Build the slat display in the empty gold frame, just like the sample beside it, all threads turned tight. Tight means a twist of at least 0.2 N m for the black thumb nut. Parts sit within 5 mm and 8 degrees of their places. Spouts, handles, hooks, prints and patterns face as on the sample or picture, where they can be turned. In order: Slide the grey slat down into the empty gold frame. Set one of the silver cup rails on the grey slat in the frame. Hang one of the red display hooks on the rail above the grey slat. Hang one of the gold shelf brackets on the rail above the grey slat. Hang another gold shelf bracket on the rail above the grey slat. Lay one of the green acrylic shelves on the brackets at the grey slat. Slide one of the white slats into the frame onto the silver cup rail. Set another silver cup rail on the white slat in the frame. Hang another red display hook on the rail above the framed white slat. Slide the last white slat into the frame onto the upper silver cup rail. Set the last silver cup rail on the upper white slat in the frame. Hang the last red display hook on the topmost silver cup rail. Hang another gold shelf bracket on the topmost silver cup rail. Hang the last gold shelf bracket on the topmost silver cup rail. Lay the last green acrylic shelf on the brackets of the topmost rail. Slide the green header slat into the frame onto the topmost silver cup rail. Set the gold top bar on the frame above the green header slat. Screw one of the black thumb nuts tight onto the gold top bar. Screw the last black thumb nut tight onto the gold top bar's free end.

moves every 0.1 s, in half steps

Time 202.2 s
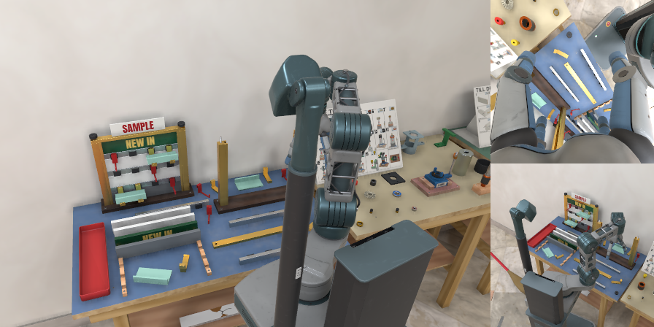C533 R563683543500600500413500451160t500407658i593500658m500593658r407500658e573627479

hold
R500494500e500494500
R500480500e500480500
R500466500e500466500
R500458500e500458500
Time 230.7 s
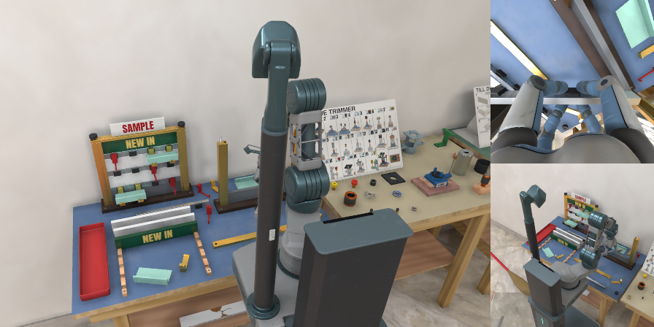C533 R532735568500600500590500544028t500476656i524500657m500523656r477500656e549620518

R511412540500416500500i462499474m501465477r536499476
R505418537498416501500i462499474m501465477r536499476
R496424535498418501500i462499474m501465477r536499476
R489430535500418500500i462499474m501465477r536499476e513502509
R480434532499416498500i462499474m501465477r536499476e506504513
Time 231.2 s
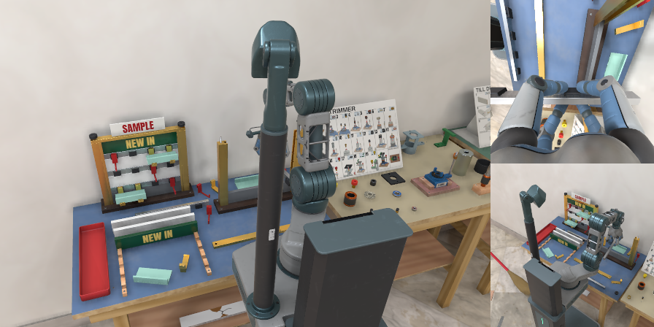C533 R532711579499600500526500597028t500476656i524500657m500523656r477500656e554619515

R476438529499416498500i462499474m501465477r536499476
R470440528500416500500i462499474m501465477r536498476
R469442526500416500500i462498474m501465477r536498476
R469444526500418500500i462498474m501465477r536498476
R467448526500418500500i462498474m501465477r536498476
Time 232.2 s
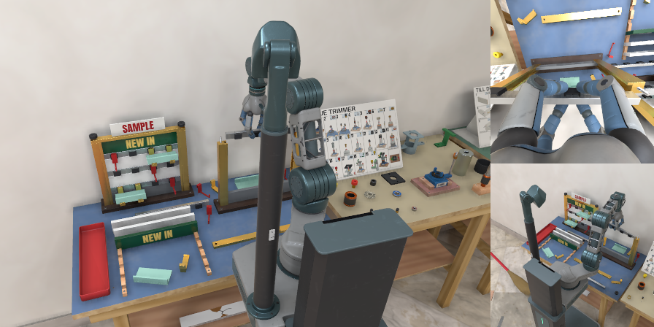C533 R517690590500600500413500549028t500476656i524500657m500523656r477500656e548623525

R488502503500484500500i462498474m501465478r536498476
R494504501502492499500i462498474m501465478r536498476
Ri462498474m501465478r536498476
Ri462498474m502465478r536498476
Ri462498474m502465478r536498476
Ri462498474m502465478r536498476
Ri462498474m502465478r536498476
Ri462498474m502465478r536498476
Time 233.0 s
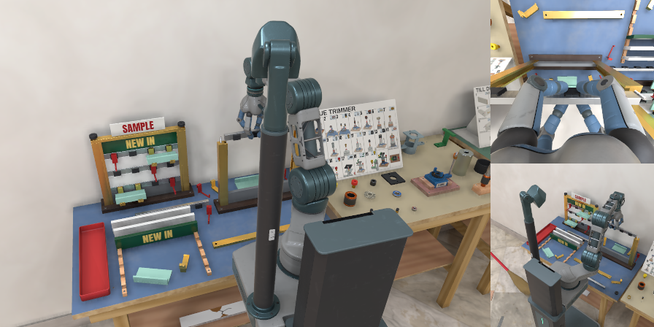C533 R516690591500600500410500544028t500476656i524500657m500523656r477500656e547623525

Ri462498473m502465477r536498476
Ri462498473m502465477r536498476
Ri462498474m502466478r536498476
Ri462498474m502466478r536498476
R501500497i462498474m502466478r536497476
Ri462498474m502466478r536497476
Ri462498474m502466478r536497476
Ri462497474m502466478r536497476
Ri462497473m502466478r536497476
R500500500i462497473m502466478r536497476
R500502500i462497473m502466478r536497476
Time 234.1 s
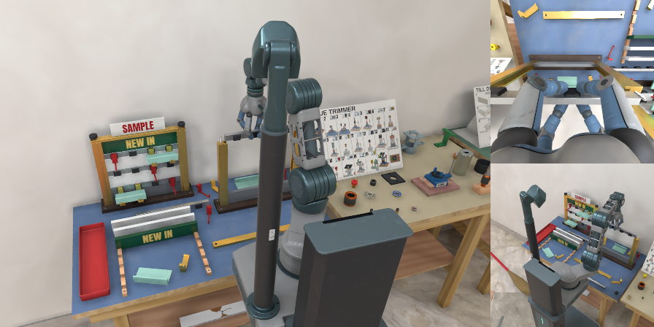C533 R516691590500600500410500544028t500476656i524500657m500523656r477500656e547623525

R501506497i462497473m502466478r536497476
R501508497i462497473m502466478r536497476
R500508500i462497473m502466478r536497476
R500508500i462497473m502466478r536497476
R500508500i462497473m502466478r536497476
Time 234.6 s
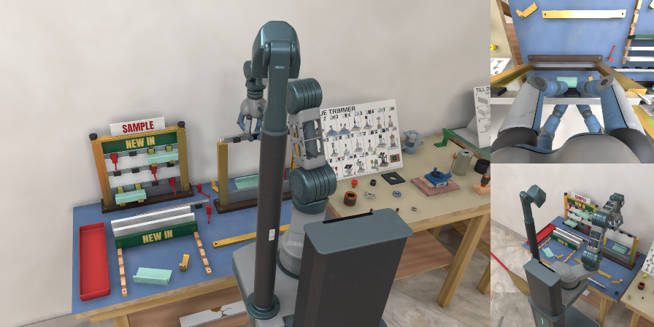C533 R516693590500600500410500544028t500476656i524500657m500523656r477500656e547623525

R499508498i462497473m502466478r536497476
R500508500i462497473m502466478r536497476
R500508500i462497473m502466478r536497476
R502506499i462497473m502466478r536497476
Ri462497473m502466478r536497476
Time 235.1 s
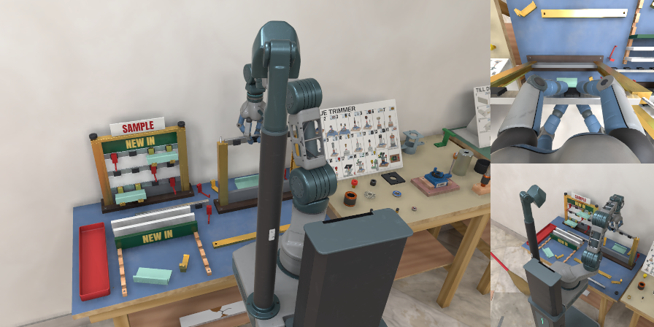C533 R516696590500600500410500544028t500476656i524500657m500523656r477500656e547623526

Ri462497473m502466478r536497476
Ri462497473m502466478r536497476
Ri462497473m502466478r536497476
R499504498i462497473m502466479r536497476
R499514498i462497473m502466479r536497476
R500532500i462497473m502466479r536497476
R502550499i462497473m502466479r536497477
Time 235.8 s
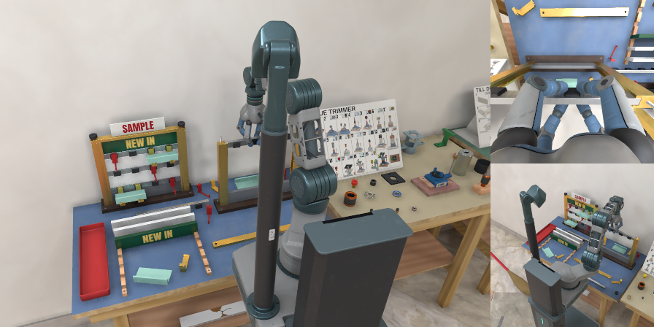C533 R516700590500600500410500544028t500476656i524500657m500523656r477500656e547624526

R500566500i462497473m502466479r536497477
R500580500i462497473m502466479r536497477
R500590500i462497473m502466479r536497476
R500594500i462497473m502466479r536497476
R500594500i462497473m502467479r536497476
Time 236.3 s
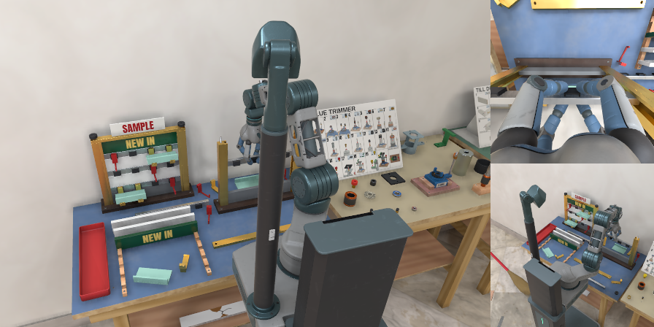C533 R516722590500600500410500544028t500476656i524500657m500523656r477500656e545627532

R500594500i462497473m502467479r536497477
R502592499i462497473m502467479r535497477
R502588499i462497473m502467479r535497477
R500576500i462497473m502467479r536497476e489534531
R500558500i462497473m502467479r536497476
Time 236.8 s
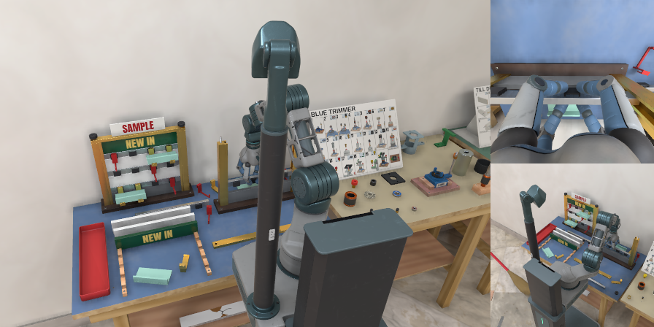C533 R516745590500600500410500544028t500476656i523500657m500523656r477500656e541635541

R500536500i462497473m502467479r535497477
R500520500i462497473m502467479r535496477
R499508498i462497473m502467480r535496477
Ri462497473m502467480r535496477
R500498500i462497473m502467480r535496477
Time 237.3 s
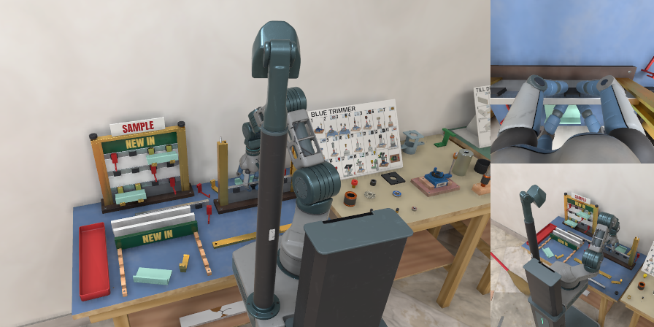C533 R516753590500600500410500544028t500476656i524500657m500523656r477500656e540638543

Ri461497473m502467480r535496477
Ri461497473m502467480r535496477
R500500500t500513494i479498488m501482491r519498490
Rt500499500i500500499m500499500r501500500
Rt500498500i502500500m500502500r498500500
Rt500496500i504500500m500504500r496500500
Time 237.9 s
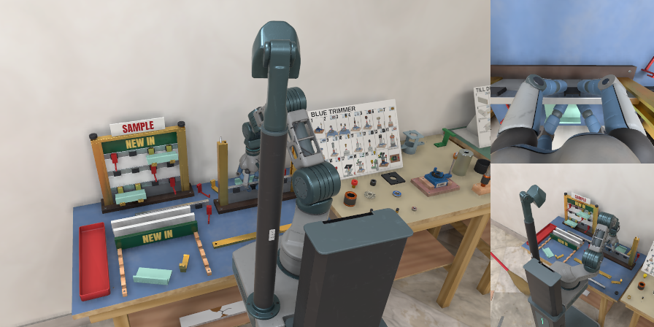C533 R516753590500600500410500544033t500474656i526500657m500525657r475500657e540638543

Rt500491500i509500500m500510500r490500500
Rt500489500i511500500m500512500r488500500
Rt500493501i508500501m500509501
Rm500504501r496500501
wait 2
Ri499500500
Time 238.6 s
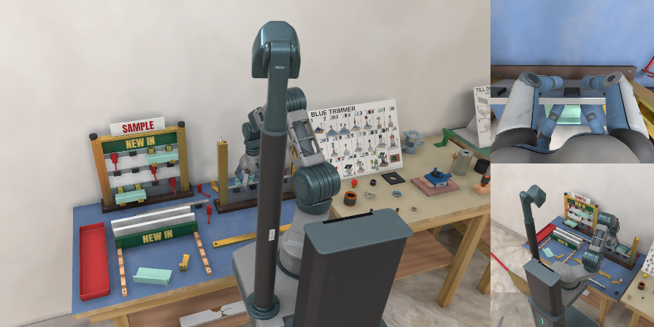C533 R516753590500600500410500544053t500464657i536500658m500536658r464500658e539638543

hold
hold
R500484500
R498468501
R488452510498498501500
R472448523498496501500t500505500i494500500m500494500r507500500
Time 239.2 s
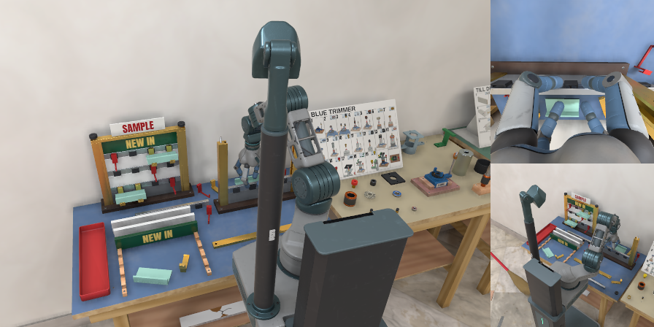C533 R514745592500600500410500543053t500464657i536500658m500536658r464500658e540636542

R449466544498490504500t500511500i488500500m500488500r513500500
R431492560499484506500t500511500i488500500m500488500
R420516564497480507500t500502499i495500498m500495498r505500498
R415528556498478508500t500511495i482500492m500482492r518500492
R410536533499474513500t500504499i494500498m500494498r507500498
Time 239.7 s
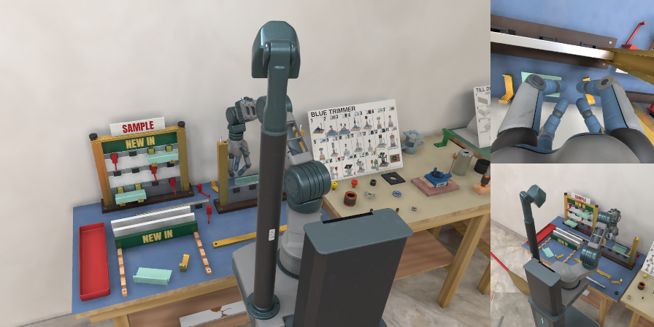C533 R494746606494600497404495528023t500477655i519500654m500520654r481500655e530646551

R409538510500470514500t500513495i481500491m500481491r520500491
R421540491501466516500t500517492i475500485m500475485r525500485
R432540479501466516500t500497503i507500504m500507504r492500504
R450540473501466516500t500498502i501500502m500499501r499500501
R460540471501466516500t500491505i513500507m500511506r486500506
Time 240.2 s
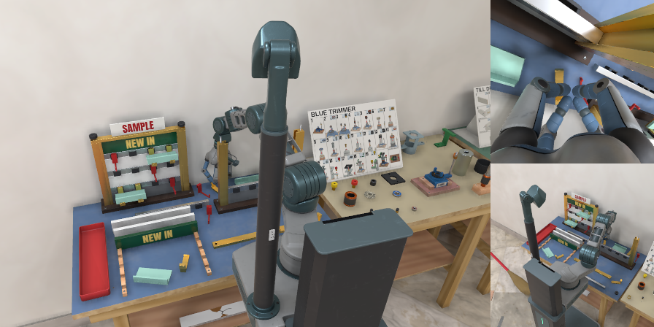C533 R475757602483598492402483497013t500482655i514500654m500514654r487500654e522657555

R470536471502470515500r491500504
R477530474501476513500
R486520481502482511500t500498501
R493512488501490506500
R497506495
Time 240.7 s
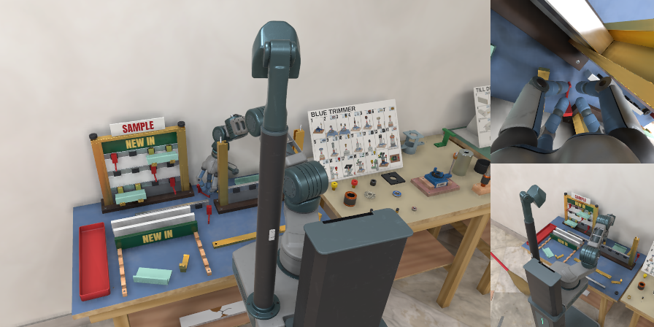C533 R471763597476596490406474480025t500478657i522500658m500522657r478500657e522660556

R499502498498498501500
hold
R500500500500500500500
hold
hold
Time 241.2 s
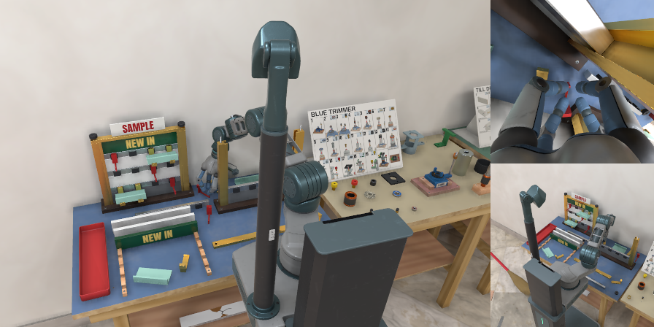C533 R470763597475596490406474480025t500478657i522500658m500522657r478500657e522660556

hold
R500508500500502500500
R501516497
R500526496500502500500
R499528498
R499524498
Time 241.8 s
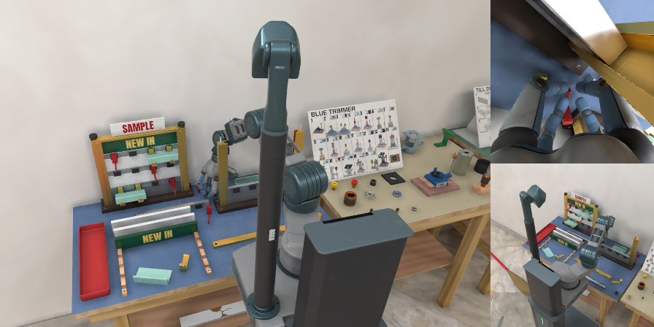C533 R470768596475596490405474481025t500478657i522500658m500522657r478500657e521663557

R500516500
hold
hold
Rt500503501i495500500m500496500r505500500
hold
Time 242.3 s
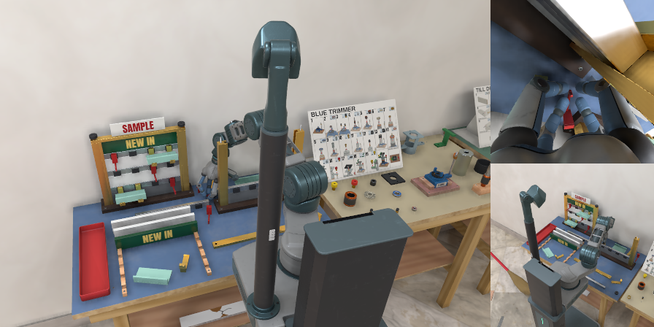C533 R471770596475596490405474481022t500480657i520500658m500521657r480500658e520664557

Rt500504501i495500500m500495500r505500500
Rt500505500i495500500m500495500r505500500
Rt500505500i495500500m500495500r505500500
Rt500505500i495500500m500495500r505500500
Rt500505500i494500500m500495500r505500500
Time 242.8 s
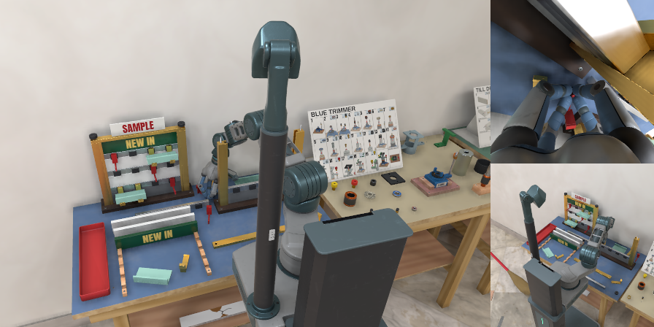C533 R470770596475596490405474481009t500487657i514500658m500515657r486500658e520664557

Rt500505500i494500500m500495500r506500500
Rt500501499i498500499m500498499r502500499
Rt500505497i491500495m500491495r509500495
Rt500510494i484500490m500484490r516500490
Rt500513492i480500487m500480487r520500487
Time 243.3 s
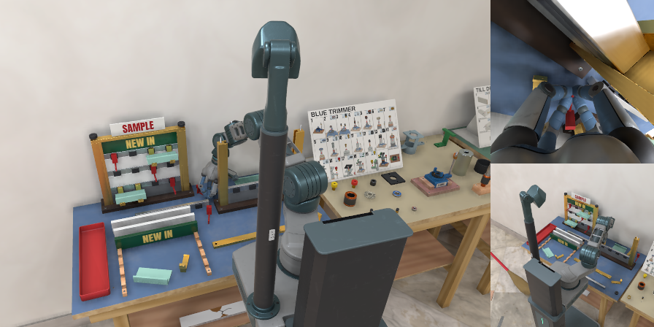C533 R470770596475596490405474481004t500489657i511500658m500512657r488500658e520664557

Rt500512493m500481489r519500488
hold
Rt500510494i482500489
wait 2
R501484502t500508496i485500491m500484491r516500491
R508466505500502500500t500506497i488500493m500487493r513500493
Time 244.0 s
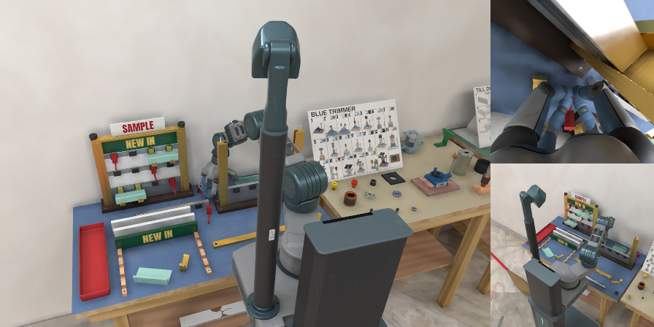C533 R470769596475596490405474481003t500490656i511500657m500512657r489500657e521663557

R527444516
R546426528500502500500
R559416534t500508496i486500492m500486492r514500492
R564416531499502498500t500509495i484500491m500484491r516500491e553466495
R569418527498504497500t500510494i482500489m500482489r518500489
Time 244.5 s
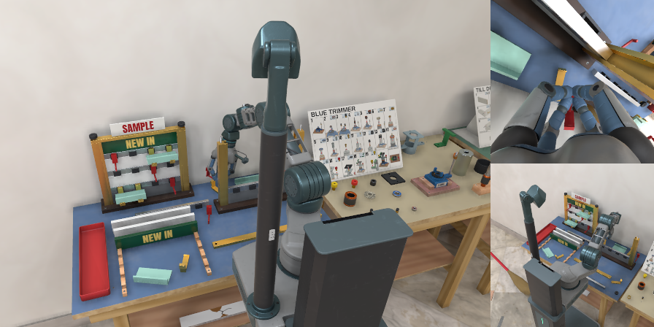C533 R482750603476597491405474483003t500490657i511500657m500512657r489500657e531653556

R574420520498506497500t500511494i481500489m500481489
R581426508500508496500r519500488
R586434494500510496500
R591448476499512494500
R593464460497514492500
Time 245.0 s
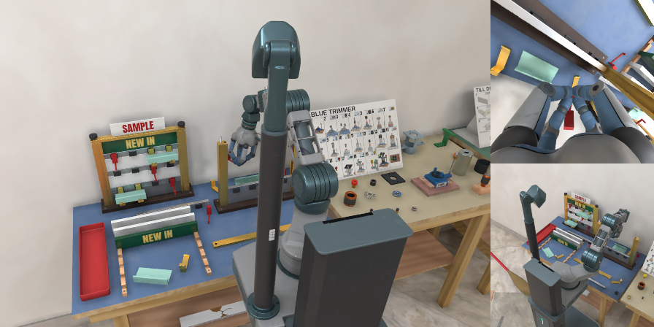C533 R504731603479597493403478491003t500490656i511500657m500512657r489500657e546640549

R590482444497516492500
R586496434499516491500
R587508431499518491500
R587516436498522489500
R588528445499526487500
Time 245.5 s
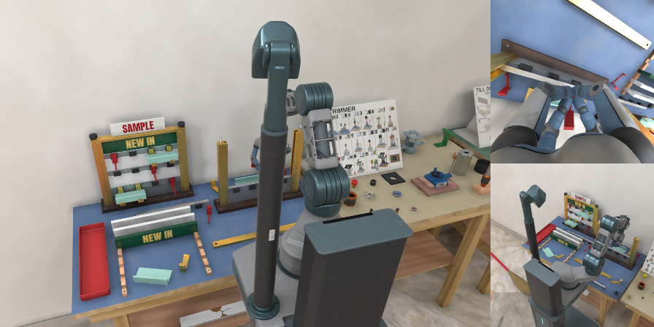C533 R526730588484599495401484506003t500490656i511500657m500512657r489500657e559629533

R587542457500528486500
R582554477501528487500t500509496i484501491m500483490r517501490
R578558496501524490500t500510494i482501489m500481488r519501488
R566552508502518492500i482501489r519501488
R552540512500512493500t500510494i482501489r519501488
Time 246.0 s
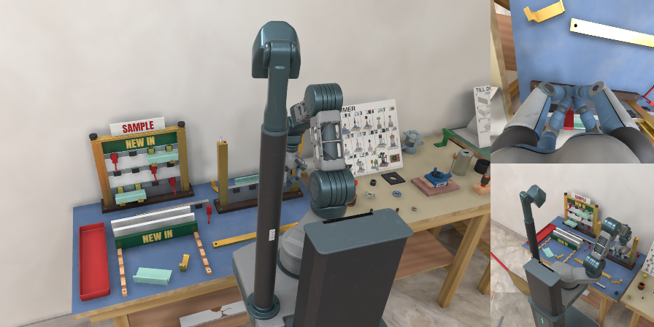C533 R550744582494600498405495530003t500490656i511500657m500512657r489500657e565629532

R535526511500508496500i482501489m500481489r519501488
R520514509t500508496i485501491m500484491r516501490
R509506504t500506497i487501493m500487493r513501492
R503502501502500499500i487501493r513501492
Ri487501493r514501492
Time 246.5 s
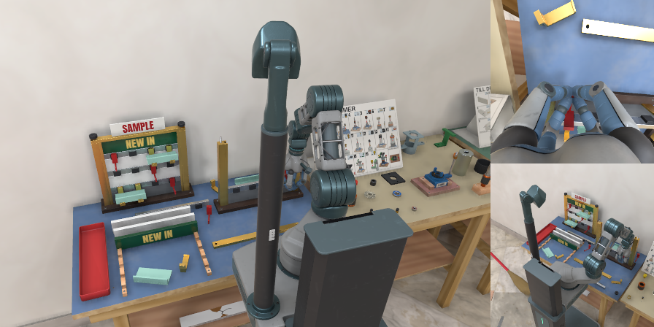C533 R555748584496600499406497533003t500490657i511500657m500512657r489500657e567631535

R500500500i487501493r514501492
hold
hold
R499504503i487501493r514501492
R498510504501498497500i487501493r514501492
R498512504i487501493r514501492
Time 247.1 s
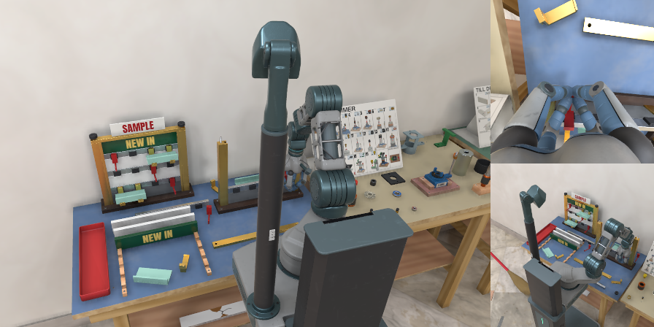C533 R555750584497600499405498533003t500490657i511500657m500512657r489500657e566632536

R498510504i487501493r514501492
R501508502i487501493r514501492
R500510500503500501500i487501493r514501492
R499512498506500501500i487501493r514501492
R501514497506500501500i487501493r514501492
